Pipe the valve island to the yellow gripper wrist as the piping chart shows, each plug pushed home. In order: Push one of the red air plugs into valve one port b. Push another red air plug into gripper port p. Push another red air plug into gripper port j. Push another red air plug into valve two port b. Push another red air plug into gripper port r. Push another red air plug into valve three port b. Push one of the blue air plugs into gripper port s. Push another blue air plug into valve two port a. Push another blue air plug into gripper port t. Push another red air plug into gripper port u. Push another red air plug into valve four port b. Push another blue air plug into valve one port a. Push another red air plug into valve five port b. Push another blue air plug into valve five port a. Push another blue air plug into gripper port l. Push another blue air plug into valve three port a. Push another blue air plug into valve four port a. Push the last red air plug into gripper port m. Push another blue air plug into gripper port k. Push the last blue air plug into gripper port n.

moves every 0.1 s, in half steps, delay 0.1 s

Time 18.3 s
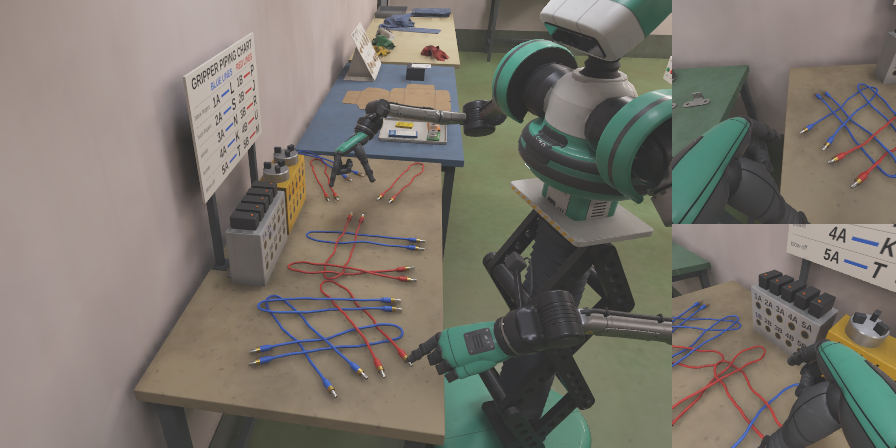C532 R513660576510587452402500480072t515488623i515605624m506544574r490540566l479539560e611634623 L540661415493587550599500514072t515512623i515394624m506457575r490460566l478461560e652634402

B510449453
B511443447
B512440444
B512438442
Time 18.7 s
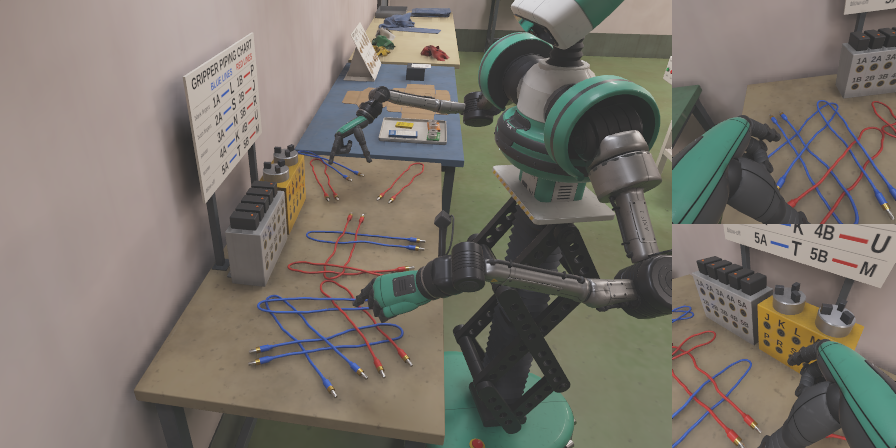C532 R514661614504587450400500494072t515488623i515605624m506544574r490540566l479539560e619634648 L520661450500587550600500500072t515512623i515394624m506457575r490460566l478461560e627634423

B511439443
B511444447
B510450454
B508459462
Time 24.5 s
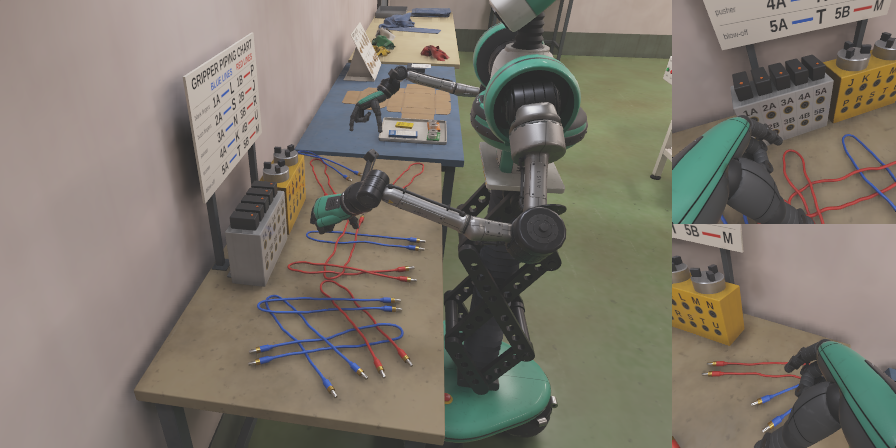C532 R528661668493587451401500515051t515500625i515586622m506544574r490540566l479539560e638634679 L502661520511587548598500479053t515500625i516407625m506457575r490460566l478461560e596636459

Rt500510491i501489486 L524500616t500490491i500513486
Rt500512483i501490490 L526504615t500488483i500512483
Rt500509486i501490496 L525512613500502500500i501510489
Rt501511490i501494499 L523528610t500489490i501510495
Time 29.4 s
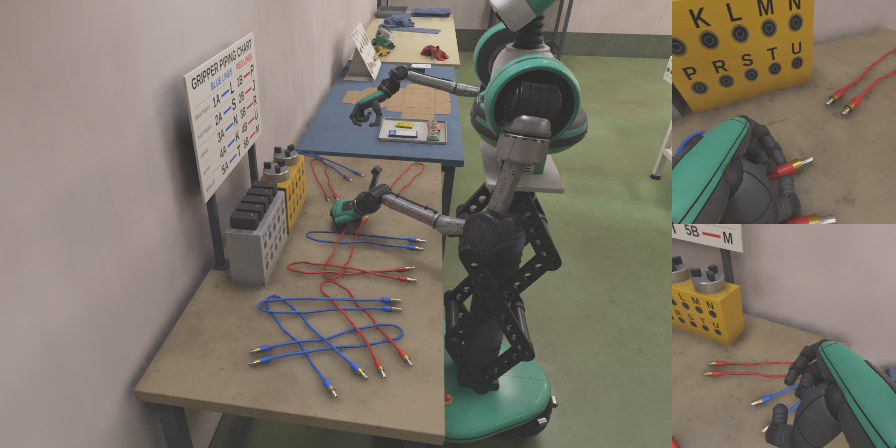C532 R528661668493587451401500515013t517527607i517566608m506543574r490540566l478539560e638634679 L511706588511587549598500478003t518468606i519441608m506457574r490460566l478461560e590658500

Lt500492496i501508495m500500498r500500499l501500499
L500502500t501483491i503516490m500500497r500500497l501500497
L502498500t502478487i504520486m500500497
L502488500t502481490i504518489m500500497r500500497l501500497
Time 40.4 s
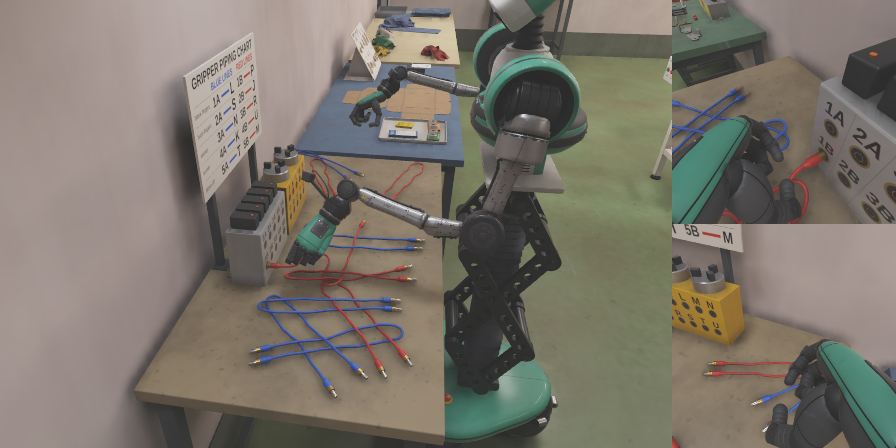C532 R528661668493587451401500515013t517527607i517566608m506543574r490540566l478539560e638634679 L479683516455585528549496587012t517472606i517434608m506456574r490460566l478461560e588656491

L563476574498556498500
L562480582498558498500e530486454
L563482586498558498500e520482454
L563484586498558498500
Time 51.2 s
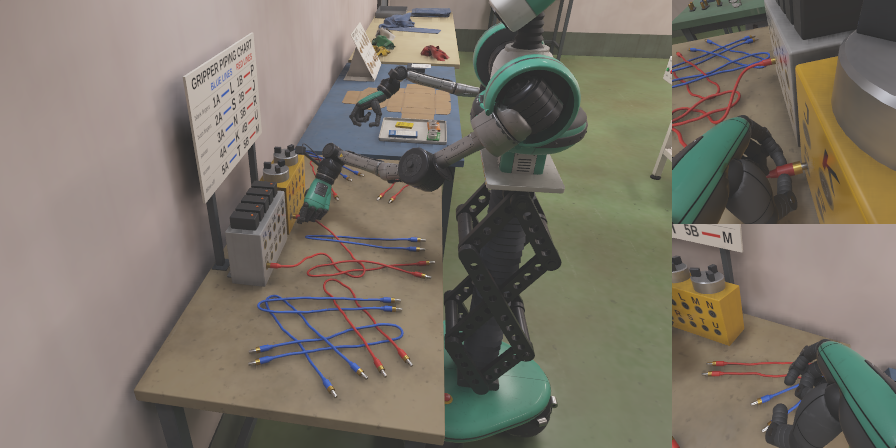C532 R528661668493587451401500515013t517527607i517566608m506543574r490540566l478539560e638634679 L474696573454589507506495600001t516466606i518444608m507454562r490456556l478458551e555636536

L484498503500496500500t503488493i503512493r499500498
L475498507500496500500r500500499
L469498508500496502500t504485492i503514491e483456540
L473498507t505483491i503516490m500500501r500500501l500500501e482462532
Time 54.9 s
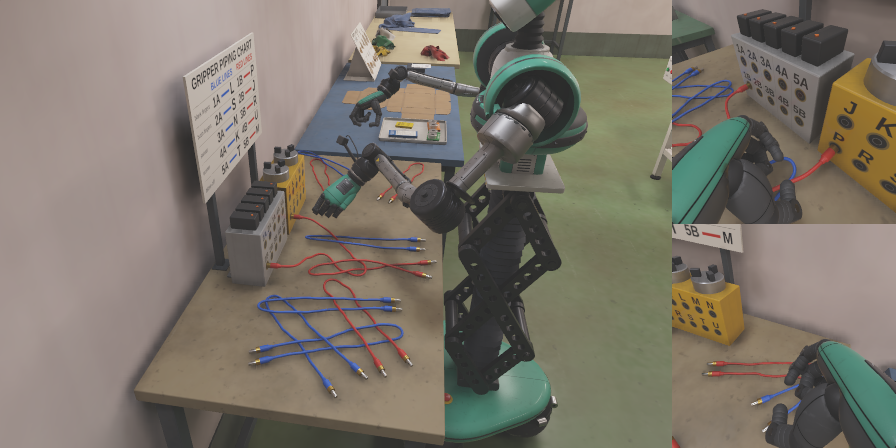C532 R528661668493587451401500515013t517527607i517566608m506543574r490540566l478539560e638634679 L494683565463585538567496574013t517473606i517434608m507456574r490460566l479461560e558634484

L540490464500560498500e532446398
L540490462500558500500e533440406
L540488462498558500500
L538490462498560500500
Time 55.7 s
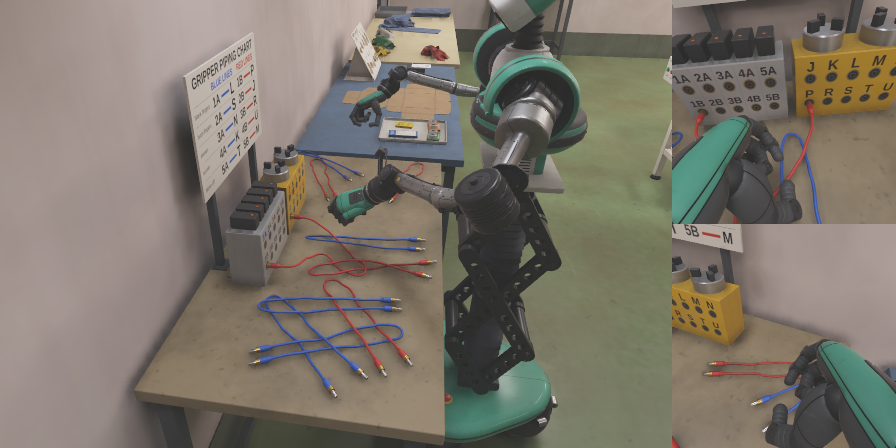C532 R528661668493587451401500515013t518527607i517566608m506543574r490540566l478539560e638634679 L513679550504587550600497497013t517473606i517434608m507456574r490460566l479461560e573609452

L534490465500554500500
L531492468500550500500
L527498470498548502500
L525502471496546503500
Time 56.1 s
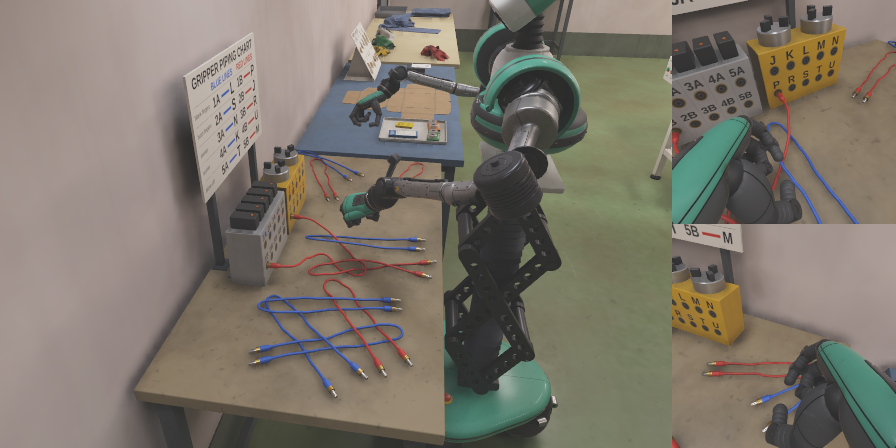C532 R528661668493587451401500515013t517527607i517566608m506543574r490540566l478539560e638634679 L521677543522587544591497459013t517473606i517434608m507456574r490460566l479461560e577600448

L527504470496548503500
L533506469496554503500
L537508469497558505500
L538508466497558507500
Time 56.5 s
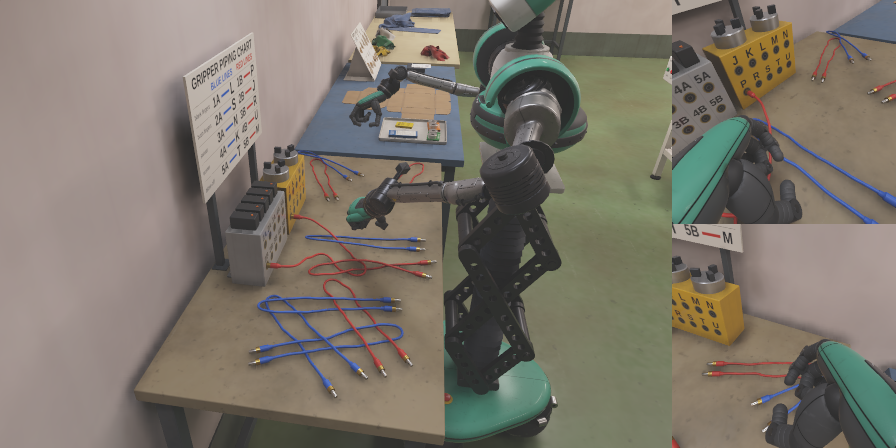C532 R528661668493587451401500515013t517527607i517566608m506543574r490540566l478539560e638634679 L528678536534589531571498429013t517473606i517434608m507456574r490460566l479461560e578599447

L538508466497558507500
L538510466497560505500
L539510468497560505500e489500504
L538510466497558507500
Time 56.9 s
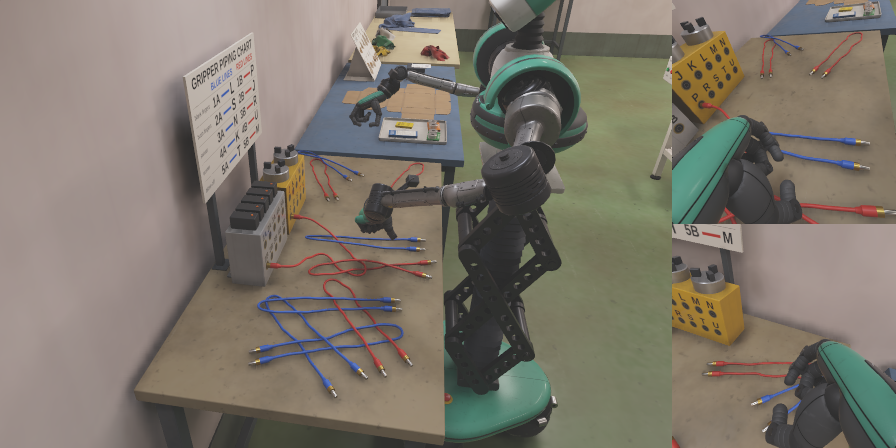C532 R528661668493587451401500515013t517527607i517566608m506543574r490540566l478539560e638634679 L537680528539591513535499406013t517473606i517434608m507456574r490460566l479461560e577599447

L538508466499558506500
L542510466499558506500
L540510466499558506500
L541512468501558506500
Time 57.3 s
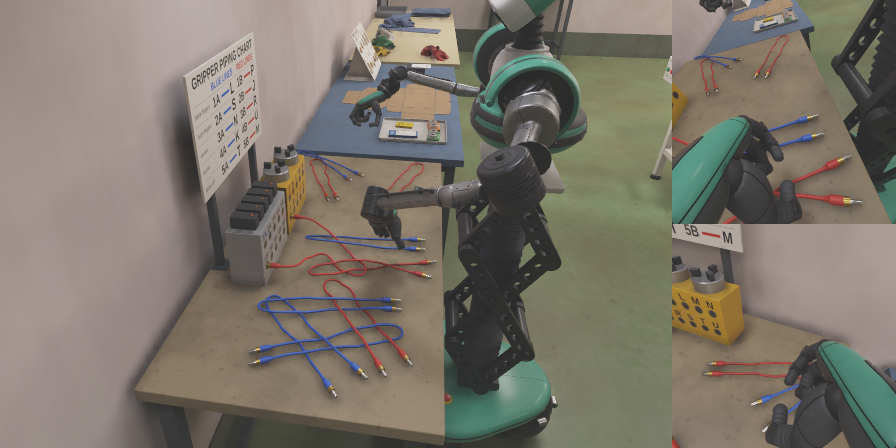C532 R528661668493587451401500515013t517527607i517566608m506543574r490540566l478539560e638634679 L547683520536593495488500401013t517473606i517434608m507456574r490460566l479461560e576599448

L535518471501552504500
L528528476501542504500
L517542485500526502500
L509554492500512500500
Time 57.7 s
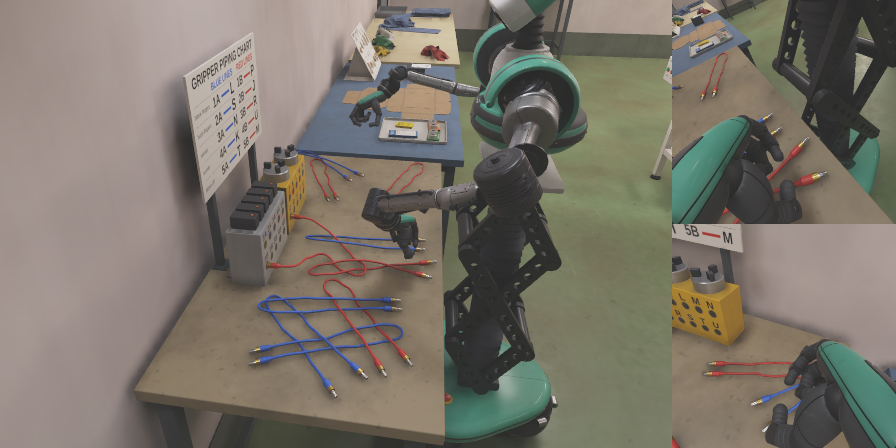C532 R528661668493587451401500515013t517527607i517566608m506543574r490540566l478539560e638634679 L553689514530594486459500409013t517473606i517434608m507456574r490460566l479461560e574602449

L504548497498504500500
L502534500
L500518500
hold
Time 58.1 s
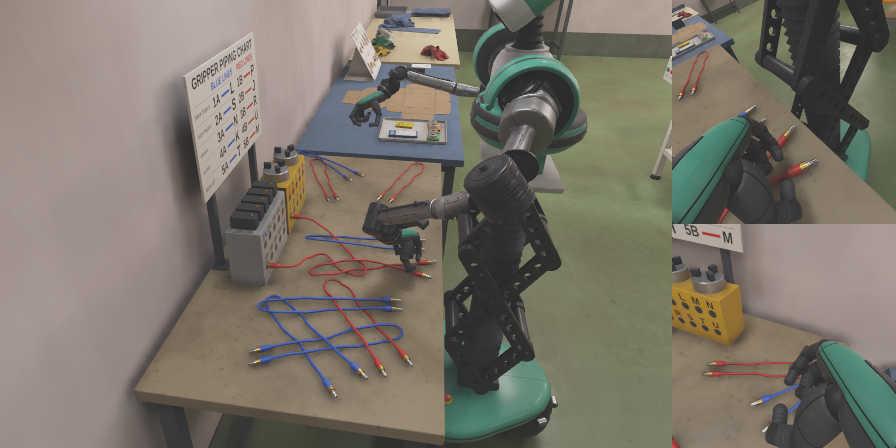C532 R528661668493587451401500515013t517527607i517566608m506543574r490540566l478539560e638634679 L553696514530594485457500410013t517473606i517434608m507456574r490460566l479461560e572605451

hold
hold
hold
L502508502
L507516505502500500500
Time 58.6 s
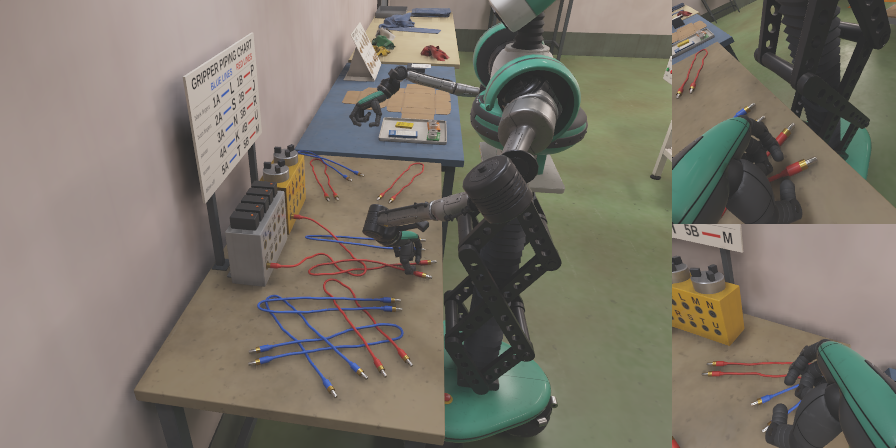C532 R528661668493587451401500515013t518527607i517566608m506543574r490540566l478539560e638634679 L553697514530594485457499410013t517473606i517434608m507456574r490460566l479461560e572606451

L510526508e489506508
L512532510
L510532508
L507528505t500497500i500503500
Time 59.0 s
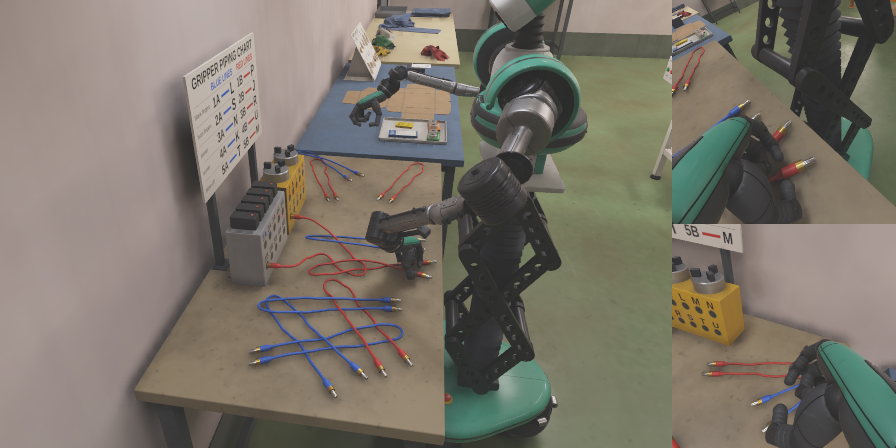C532 R528661668493587451401500515013t518527607i517566608m506543574r490540566l478539560e638634679 L556703516530594486457500410013t517473606i517434608m507456574r490460566l479461560e570608453

L502518502t501495500i501505500
L500512500i501505500
Lt500497500i501505500
Li500505500
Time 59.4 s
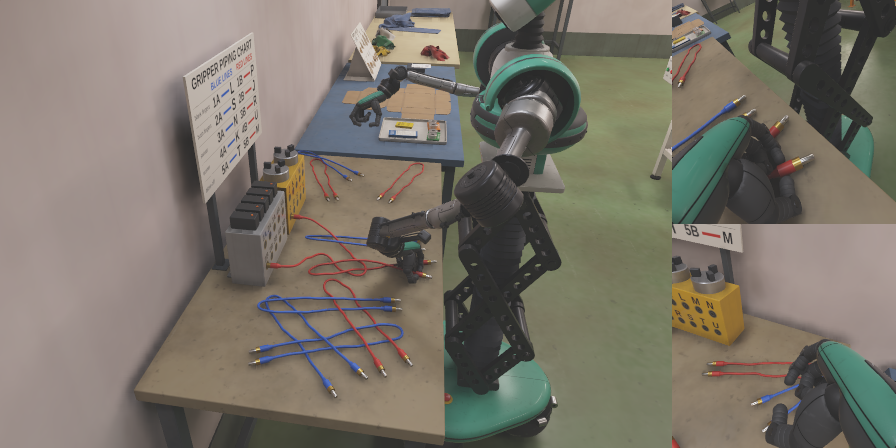C532 R528661668493587451401500515013t517527607i517566608m506543574r490540566l478539560e638634679 L556706516530594486457500410006t518469606i518439608m507456574r490460566l479461560e570609454

Lt499498500i500505500
Lt499497500i500505500
Lt500498499i501503499
Lt501489495i502510494m500500498r500500498l500500498
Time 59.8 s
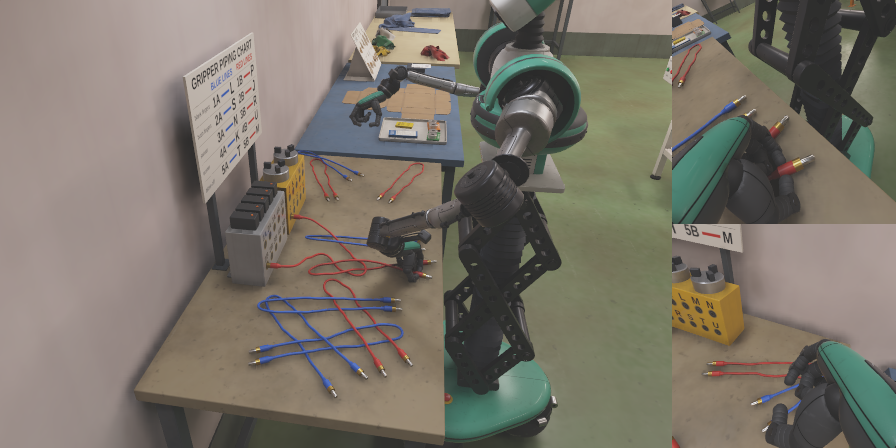C532 R528661668493587451401500515013t517527607i517566608m506543574r490540566l478539560e638634679 L556706517530594486457500410003t518467606i518442608m507456574r490460566l479461560e570609454

Lt502482489i504517488m500500497r500500497
L502498498t502481489i504518488m500500497l501500497
L502488498t502480489i504519488m500500497r500500497l501499497
L500470500t502482491i504518490m500500497r500500497
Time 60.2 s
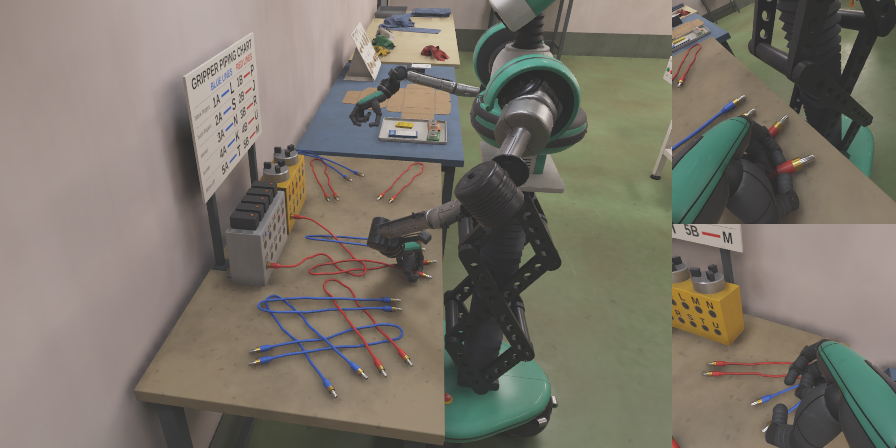C532 R528661668493587451401500515013t517527607i517566608m506543574r490540566l478539560e638634679 L556705516530594486457500410000t518465605i519443607m507456570r490460563l479461557e570609454

L500450502t501486494i503514493m500500497l500500498
L498434502500496500500t501491496i502510495m500500497r500500497l500500498
L496426503500492498500t501492496m500500497l500500498
L488434510499482496500t501489495i502512493m500500497r500499497l500499498
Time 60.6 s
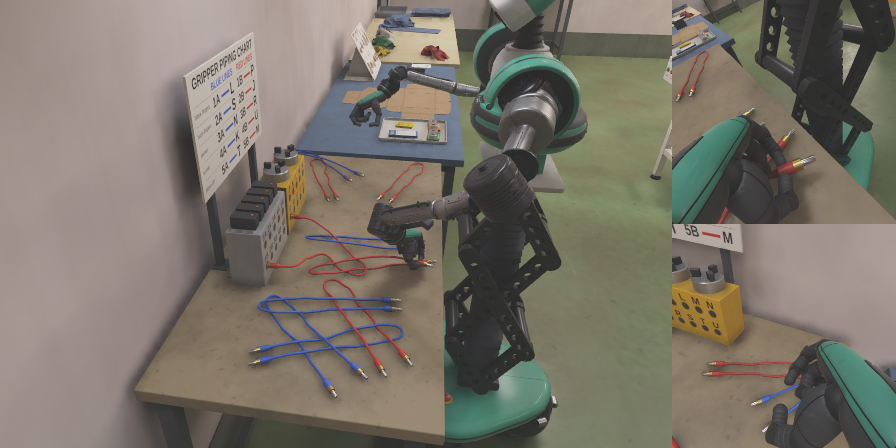C532 R528661668493587451401500515013t517527607i517566608m506543574r490540566l478539560e638634679 L556692517530594487460500409001t518466606i519443608m507456566r490460559l479460554e574603450

L479448516499470496500t502487493i503514491m500500497l500499498
L470462522499458496500t501488494i500513491m500500497r500499498l500499498
L466472527499450494500t502491496i497510494m500499498l500499498
L465476529499446492500r500499499
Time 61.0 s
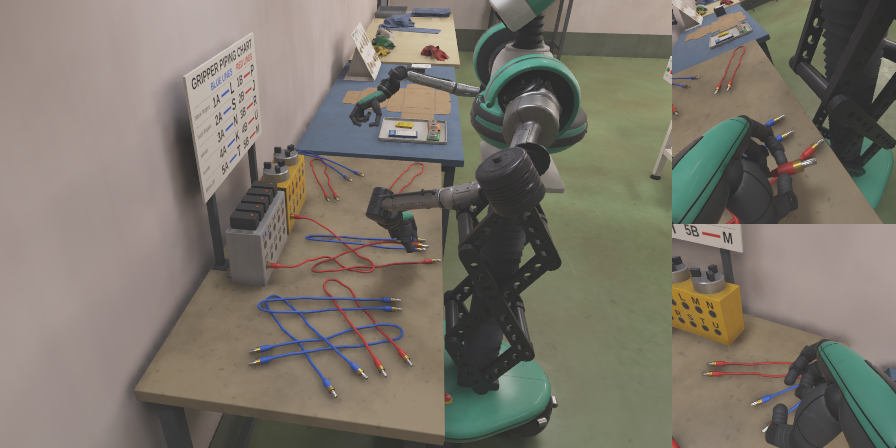C532 R528661668493587451401500515013t517527607i517566608m506543574r490540566l478539560e638634679 L550683521536593495487500401001t517465606i520443608m507456563r490459557l478459551e577600448

L465478529499446494500t503490495i501511493l500499499
L465478529501446494500t502491496i502510494r499498499
L465476529501446496500t502489494i503512492
L465476529501448496500t501490495i502511493
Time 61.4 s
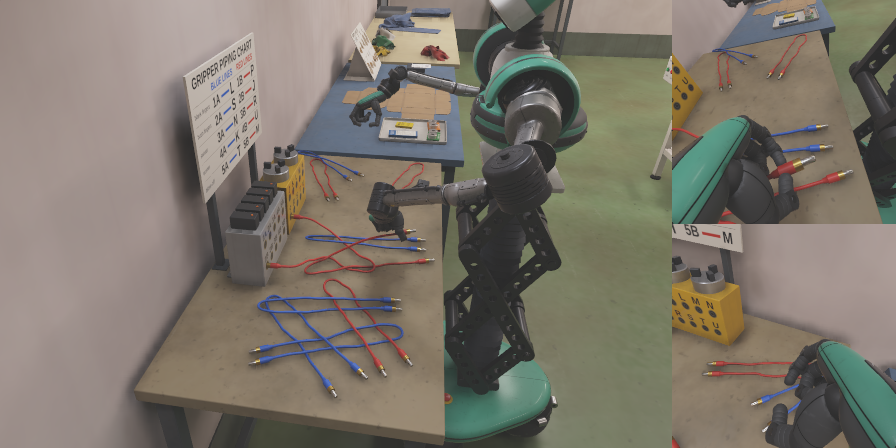C532 R528661668493587451401500515013t518527607i517566608m506543574r490540566l478539560e638634679 L543679528540591510527499404001t518466606i518443608m507455563r490457556l478458551e579598447

L466476527503448495500t501491496i502510494
L467476529503446495500
L467476529503446495500t501490495i502511493
L465476529503446495500t502488494i503513492
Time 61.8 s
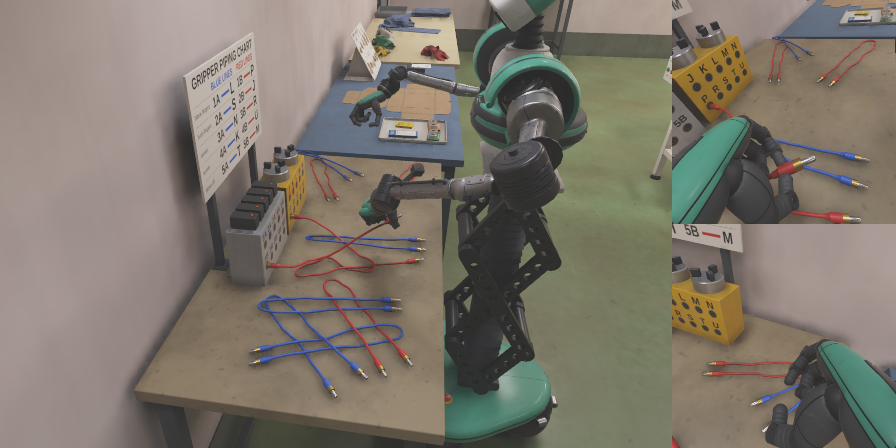C532 R528661668493587451401500515013t517527607i517566608m506543574r490540566l478539560e638634679 L535674535536590526561498421001t518466606i518443608m507455563r490457556l478458551e581596445

L467478529503446495500i503512492
L469478530505448495500t501490495i502511493
L469478530505448495500t502487493i503513491
L469482528504450497500t502485492i504515490
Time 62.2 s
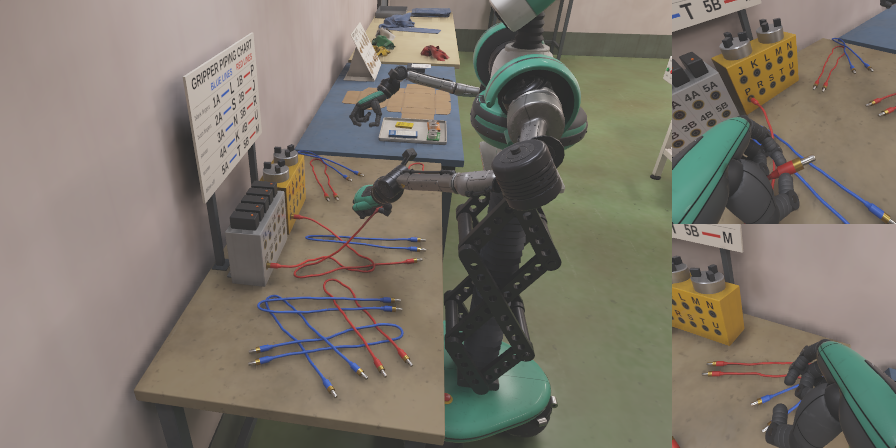C532 R528661668493587451401500515013t518527607i517566608m506543574r490540566l478539560e638634679 L528669542526588540586497450001t518466606i518443608m507455563r490457556l478458551e581596446

L469488528504450499500t502482490i504518488
L469494528502448500500t503480489i505519486e474514511
L467496531502446500500e463522519
L465496531500446500500e457536529
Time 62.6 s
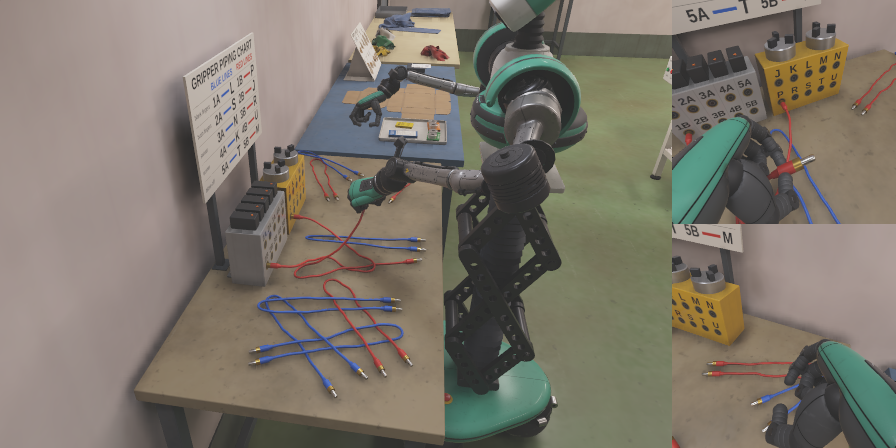C532 R528661668493587451401500515013t517527607i517566608m506543574r490540566l478539560e638634679 L520667548510587548599497484001t518465605i519444608m507455563r490457556l478458551e576599448

L465500531500444498500e452546536
L465500531500444500500e447548543
L465500531500444500500
L465500531500444500500
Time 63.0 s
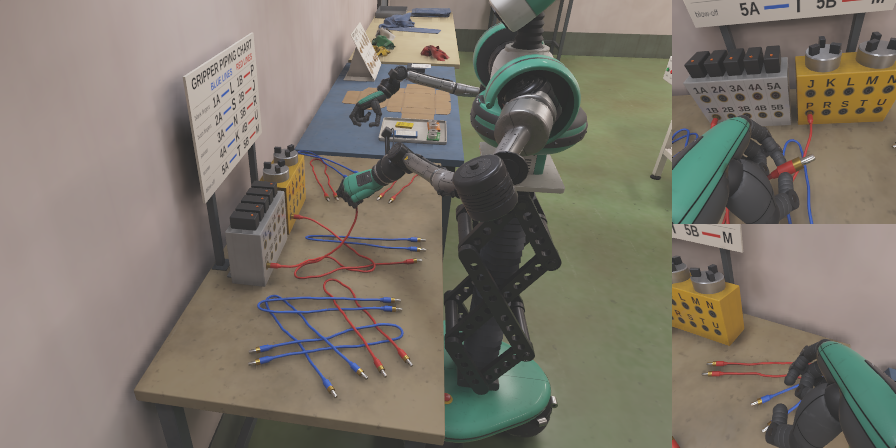C532 R528661668493587451401500515013t517527607i517566608m506543574r490540566l478539560e638634679 L511667556488587549596497529001t518465605i519444608m507455563r490457556l478458551e565609457

L465500531500444498500
L466502533500446498500
L467502533500446498500
L467502533500446498500e453538594
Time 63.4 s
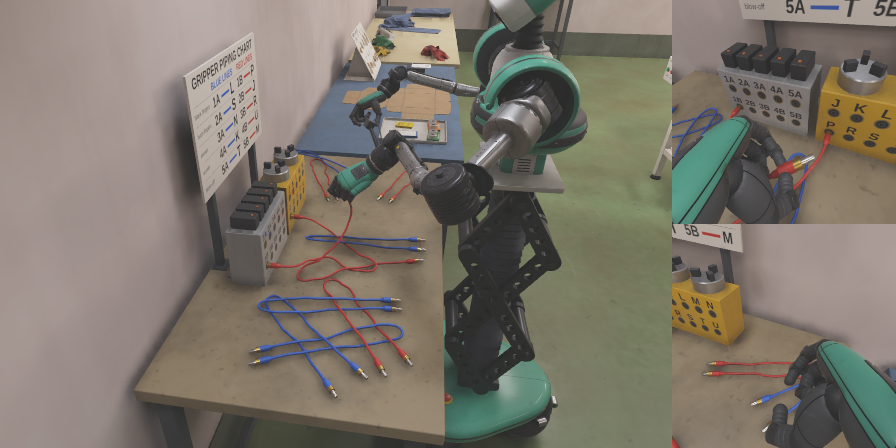C532 R528661668493587451401500515013t517527607i517566608m506543574r490540566l478539560e638634679 L504667562473586543580496560001t518465605i519444608m507455563r490457556l478458551e554620473

L467500533500444498500
L466500533498444498500
L466502533500446498500
L461506530500448500500
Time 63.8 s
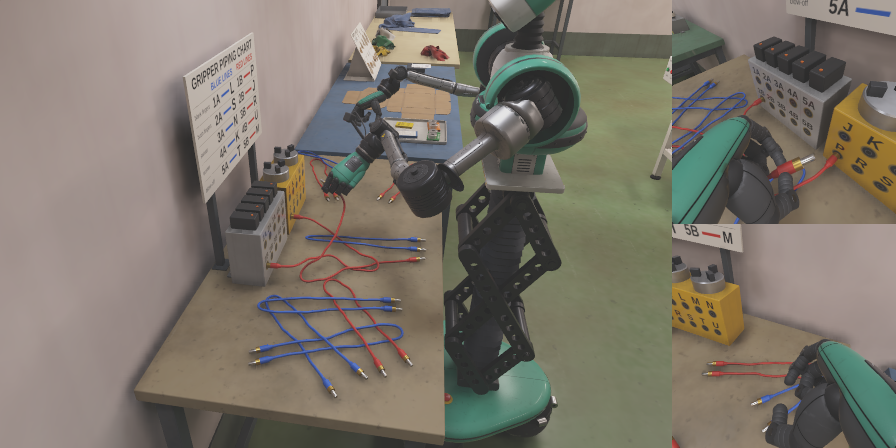C532 R528661668493587451401500515013t517527607i517566608m506543574r490540566l478539560e638634679 L496667568459587529550495586001t518465605i519444608m507455563r490457556l478458551e546626494

L454512527500452500500t502483490i504518487e483508595
L449520522500458500500t503481489i505519486
L444530517500464500500
L453538511500476500500
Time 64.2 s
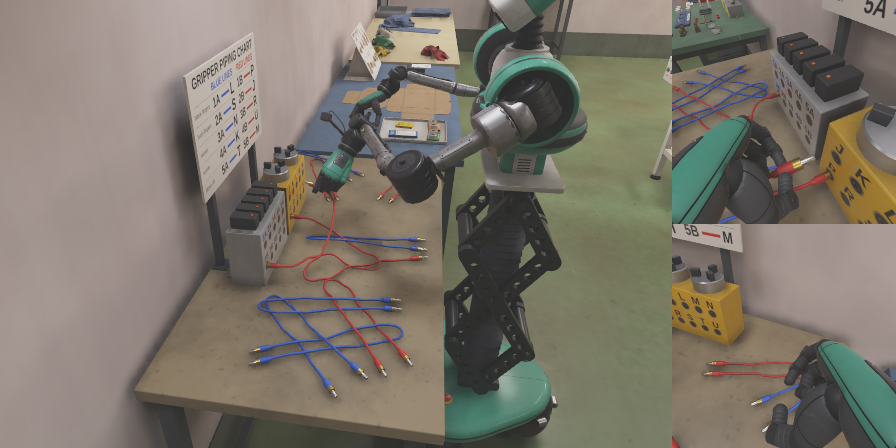C532 R528661668493587451401500515013t517527607i517566608m506543574r490540566l478539560e638634679 L483673572452587513518495598001t518465605i519444608m507455563r490457556l478458551e544628513

L465540507500488500500
L480536502500494500500
L490526500
L496514501t503481490
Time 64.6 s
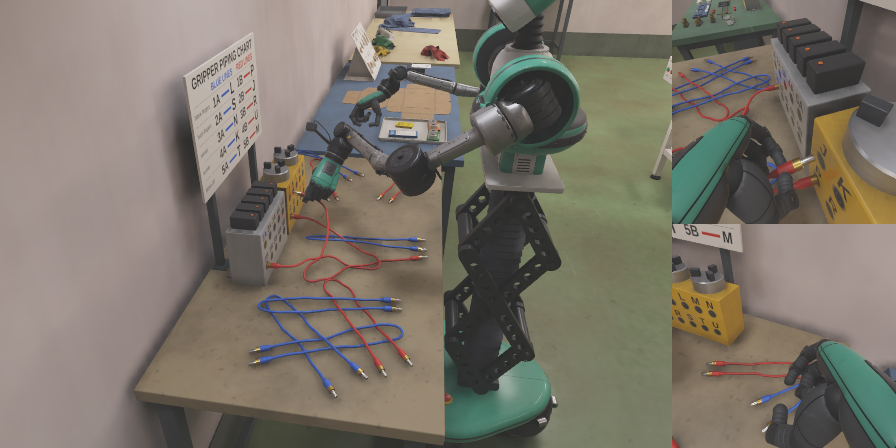C532 R528661668493587451401500515013t518527607i517566608m506543574r490540566l478539560e638634679 L479679573451587511514495599001t518465605i519444608m507455563r490457556l478458551e545629519

Lt502485493i504516489
Lt502490496i503512492m500499499r500499499l500499499
L500500500t501492497i502510494
hold
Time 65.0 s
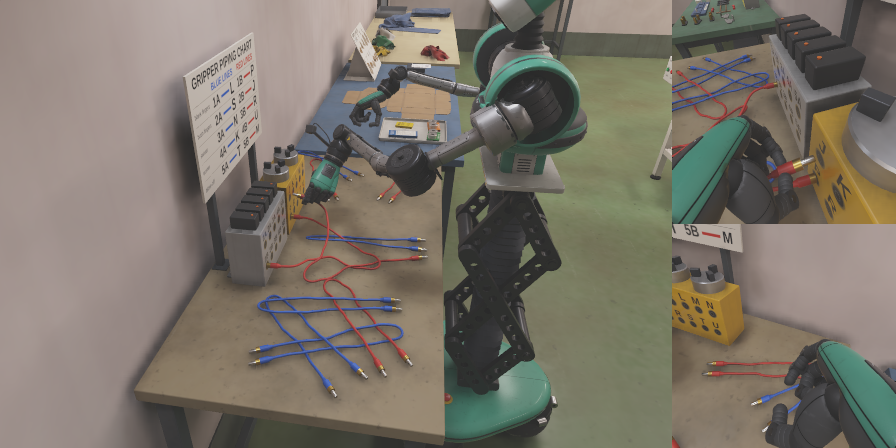C532 R528661668493587451401500515013t517527607i517566608m506543574r490540566l478539560e638634679 L479680573451587511514495599002t518466606i518443608m507454562r490456555l478457550e545629520

Lm500501500l501501501
hold
hold
hold
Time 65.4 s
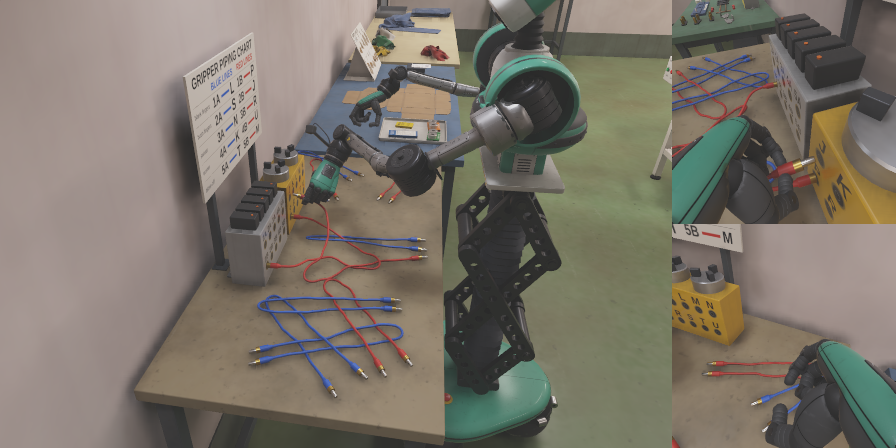C532 R528661668493587451401500515013t517527607i517566608m506543574r490540566l478539560e638634679 L479680573451587511514495599002t517466606i518443608m507455562r490456555l478458550e545629520

hold
hold
hold
L500498500499498494500
L500500500498498490500
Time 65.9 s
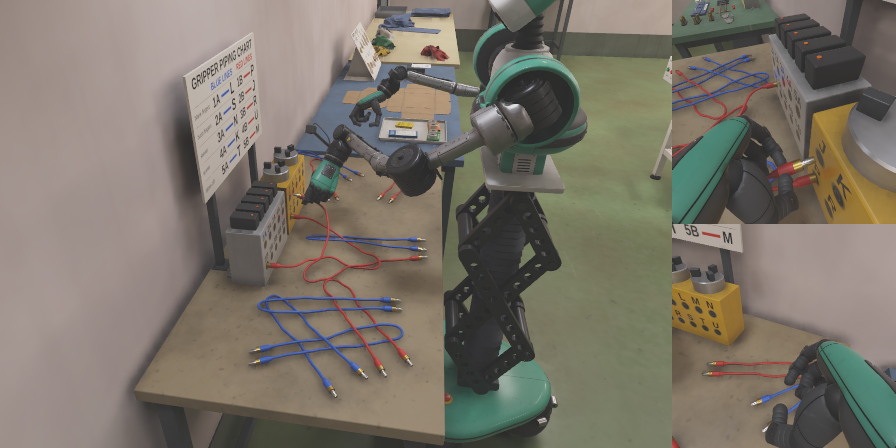C532 R528661668493587451401500515013t517527607i517566608m506543574r490540566l478539560e638634679 L479680573453587511514495599002t517466606i518443608m507455562r490456555l478458550e545629520

L498500500499496482500
L498500498498494478500
L500500498498494480500t503490495m500500501r500501501
L500500500499498486500t503491496
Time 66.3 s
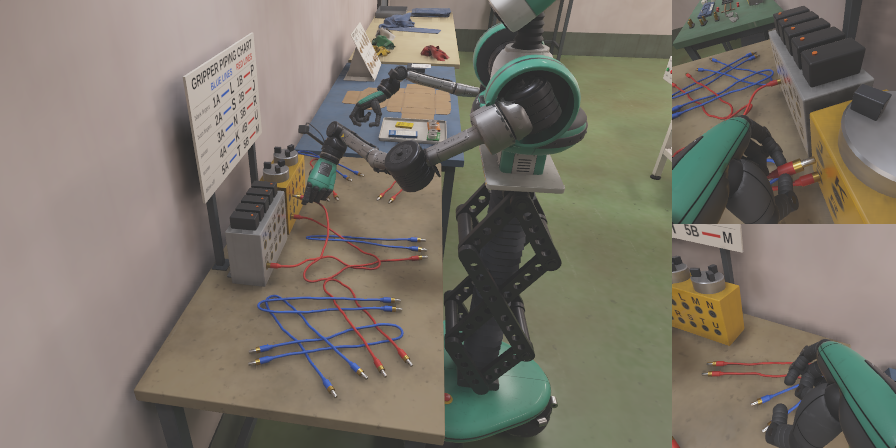C532 R528661668493587451401500515013t517527607i517566608m506543574r490540566l478539560e638634679 L479680573465593508510495599002t517466606i518443608m507455562r490456555l478458551e544627524

L500498500499498492500
hold
L500500500500500500500
hold
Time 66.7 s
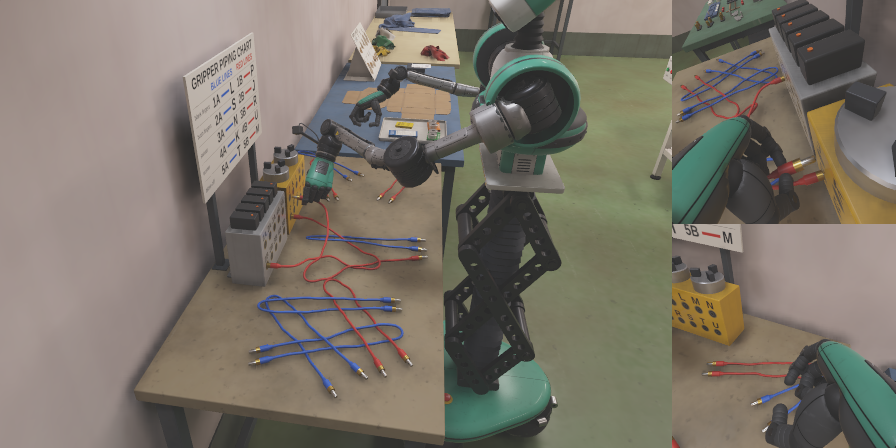C532 R528661668493587451401500515013t517527607i517566608m506543574r490540566l478539560e638634679 L479680573468594507509495599002t518466606i519443608m507455563r490457556l478458551e544626525

hold
hold
hold
hold
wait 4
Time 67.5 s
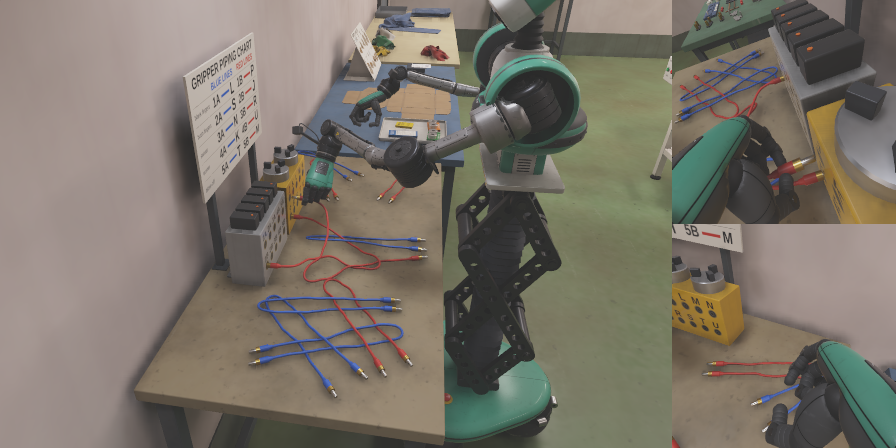C532 R528661668493587451401500515013t517527607i517566608m506543574r490540566l478539560e638634679 L479680573468594508509495599002t518466606i519443608m507455563r490457556l478458551e544626525

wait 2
L500498500500504498500
L498498498500508498500
L494498499500508498500
L490498502500506500500e494490499
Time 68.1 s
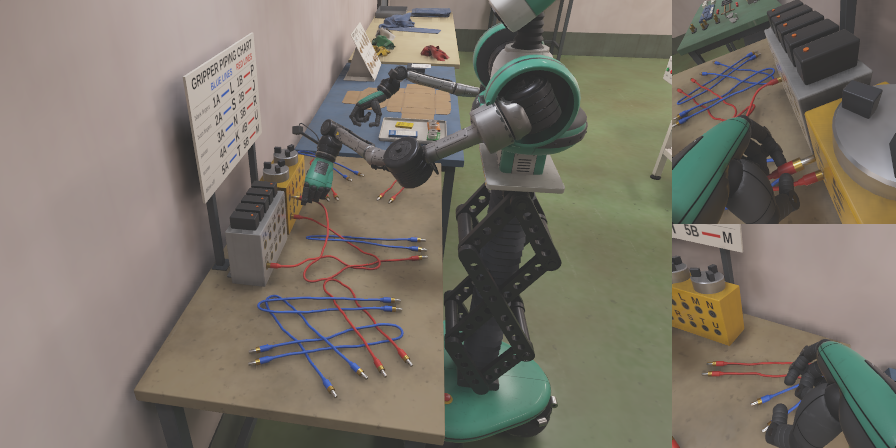C532 R528661668493587451401500515013t517527607i517566608m506543574r490540566l478539560e638634679 L478680573469595509514495599002t518466606i519443608m507455563r490457556l478458551e544626524

L488498502501500504500
L488498500502496510500
L490498502503494514500
L492498501501492518500
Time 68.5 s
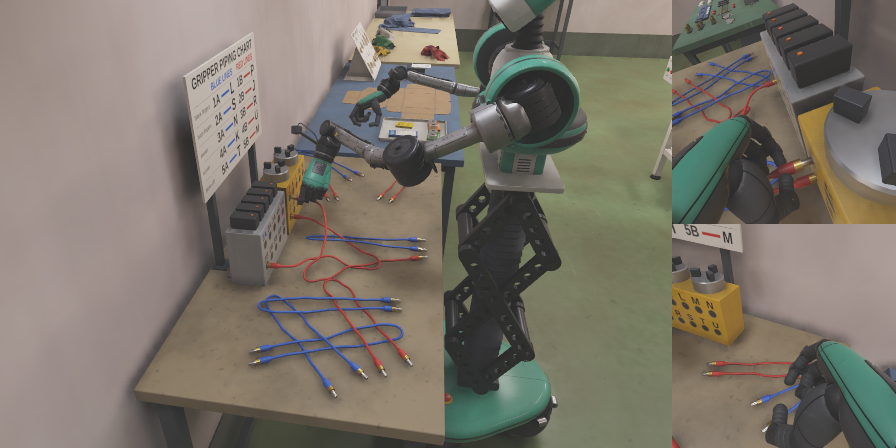C532 R528661668493587451401500515013t518527607i517566608m506543574r490540566l478539560e638634679 L476680573462592509512495599002t518466606i519443608m507455563r490457556l478458551e543625525

L494498503501492516500t502489495i502512492
L494498503502494512500t503487494i503514491
L492496501501498506500t503485492i502516489
Lt502481489i500518488
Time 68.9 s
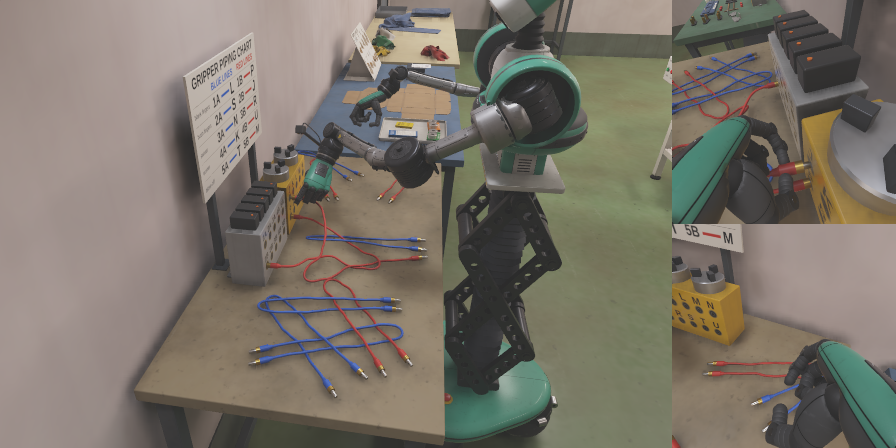C532 R528661668493587451401500515013t517527607i517566608m506543574r490540566l478539560e638634679 L475680573455589508509495599001t517466606i519444608m507455563r490457556l478458551e544626525

L498498502t503479487i503520486
Lt504478486
L500498500i505521485
L496498501500498500500
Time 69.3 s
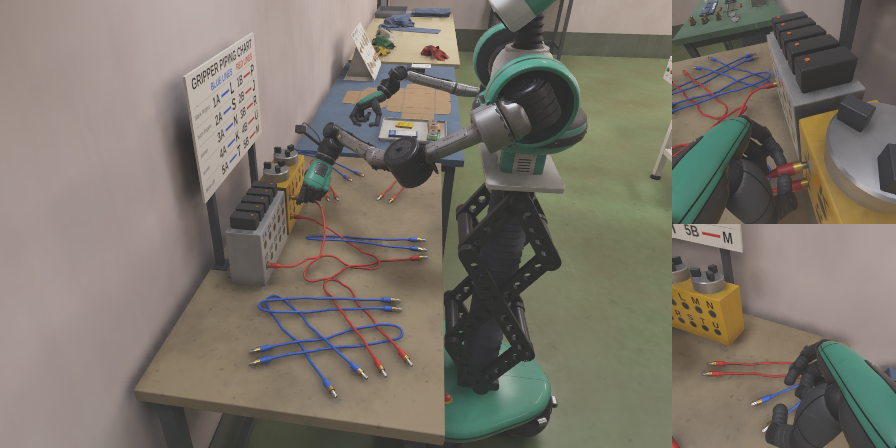C532 R528661668493587451401500515013t517527607i517566608m506543574r490540566l478539560e638634679 L475680573455589508509495599001t516465606i519443608m507455563r490457556l478458551e544626525

L488498502500496502500
L478496504500496502500
L472496505500496502500
L471498506500496502500
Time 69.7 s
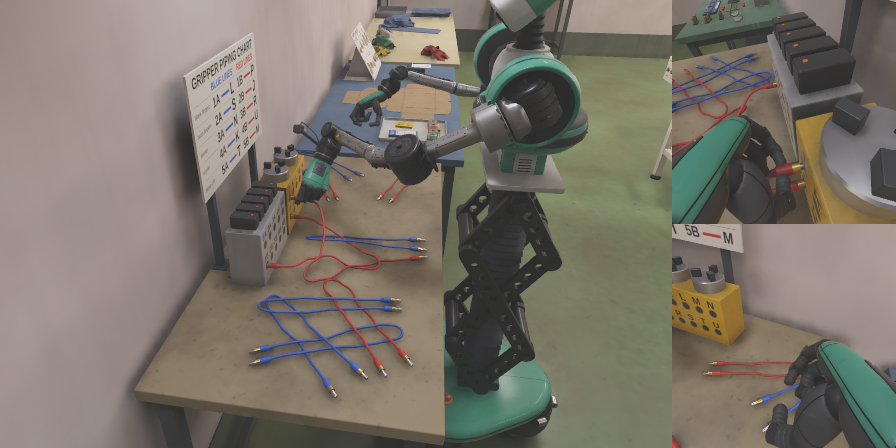C532 R529660668493587451401500515013t517527607i517566608m506543574r490540566l478539560e638634679 L472680574454589507506495600001t514465606i518443608m507455563r490457556l478458551e544625528

L474498505
L482496503
L494498499500502500500
L502498498500504500500
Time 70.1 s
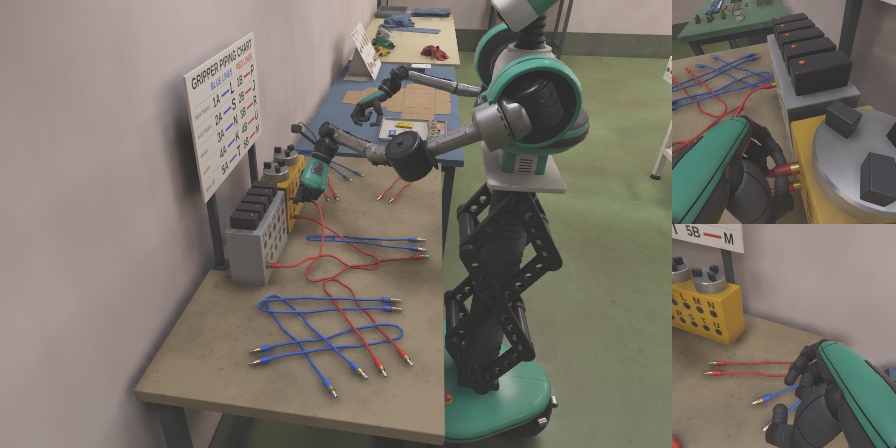C532 R529660668493587451401500515013t517527607i517566608m506543574r490540566l478539560e638634679 L472680574454588507506495600001t514465606i518443608m507455563r490457556l478458551e544625529

L506498497500506500500
L506498497
hold
L504496499t505480488i505520487
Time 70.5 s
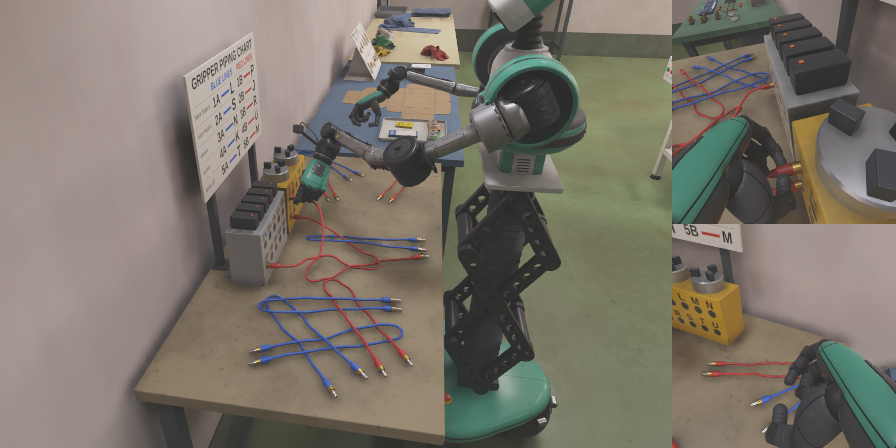C532 R528661668493587451401500515013t518527607i517566608m506543574r490540566l478539560e638634679 L473680574454588508509495600001t516465606i518443608m507455563r490457556l478458551e544626526

Lt505478486i505522485
hold
Lt505479487i505520486
Lt503488494i502511492m500501504r500501503l501501503
L502498500t502499498i500498497m500501506r500501504l501502507
Lt502505501i499492499m500502508r500502508l500502505
